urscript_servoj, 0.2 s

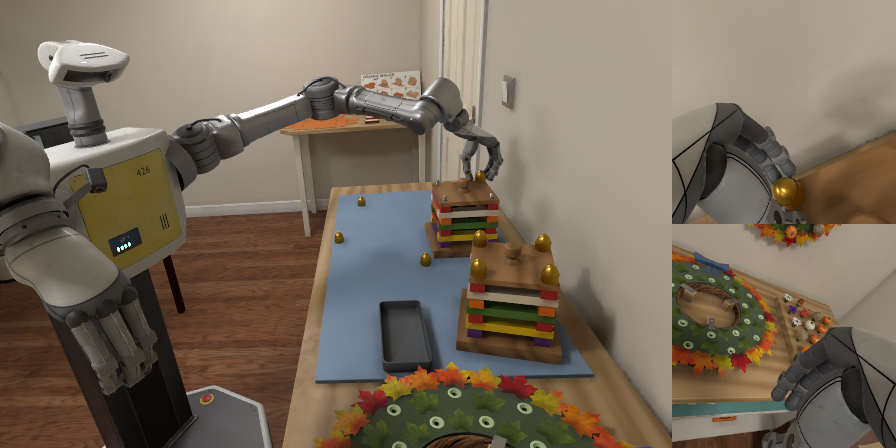R joints 94 95 -71 114 -96 76 -127, 544 -341 260, 0 0 -100, 98 -17 0, 30, tips 15 28 134, 25 73 135, 7 74 135, -11 74 132. L joints 80 81 -81 84 70 -64 63, 730 577 172, -1 -2 -100, -82 -57 1, 35, tips 14 -25 134, 24 -76 136, 6 -77 135, -12 -77 132. Torso joints 650. Base. Camera 928 -536 558, -46 79 -42, 88 47 -8
servoj([1.6350, 1.6514, -1.2456, 1.9897, -1.6726, 1.3213, -2.2101]) # right
rq_move(182) # right
set_thumb([0.015, 0.028, 0.134]) # right
set_index([0.025, 0.073, 0.135]) # right
set_middle([0.007, 0.074, 0.135]) # right
set_ring([-0.011, 0.074, 0.132]) # right
servoj([1.3968, 1.4119, -1.4136, 1.4662, 1.2196, -1.1147, 1.1078]) # left
rq_move(169) # left
set_thumb([0.014, -0.025, 0.134]) # left
set_index([0.024, -0.076, 0.136]) # left
set_middle([0.006, -0.077, 0.135]) # left
set_ring([-0.012, -0.077, 0.132]) # left
set_torso([0.650])
set_base([0.000, 0.000, 0.0000])

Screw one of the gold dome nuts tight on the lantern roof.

servoj([1.6341, 1.6517, -1.2461, 1.9907, -1.6736, 1.3196, -2.2092]) # right
rq_move(181) # right
servoj([1.4482, 1.3013, -1.4647, 1.3975, 1.1301, -1.4133, 1.5650]) # left
rq_move(178) # left
set_thumb([0.015, -0.028, 0.134]) # left
set_index([0.024, -0.073, 0.136]) # left
set_middle([0.006, -0.075, 0.135]) # left
set_ring([-0.012, -0.074, 0.132]) # left
set_base([0.000, 0.000, -0.0001])
